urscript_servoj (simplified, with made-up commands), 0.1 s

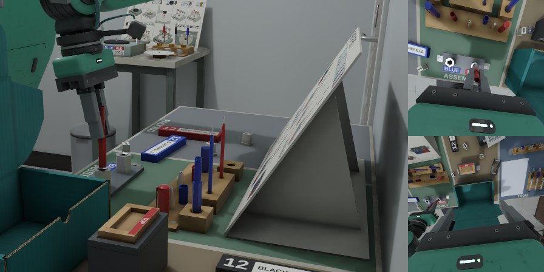R joints 150 70 -123 112 -63 106 -140, 442 -409 1140, 0 0 -100, 0 -100 0, 110. L joints 101 -4 -95 109 87 -85 111, 391 -151 926, 21 -1 -98, -4 -100 0, 11. Torso joints 551. Camera 737 -879 1156, -22 93 -28, 97 25 4
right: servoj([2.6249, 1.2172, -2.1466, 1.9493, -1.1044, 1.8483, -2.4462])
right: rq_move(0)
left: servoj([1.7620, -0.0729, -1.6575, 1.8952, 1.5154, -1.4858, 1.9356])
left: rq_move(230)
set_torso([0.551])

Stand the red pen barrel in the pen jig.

left: servoj([1.7535, -0.0745, -1.6666, 1.8961, 1.5046, -1.4802, 1.9392])
left: rq_move(254)
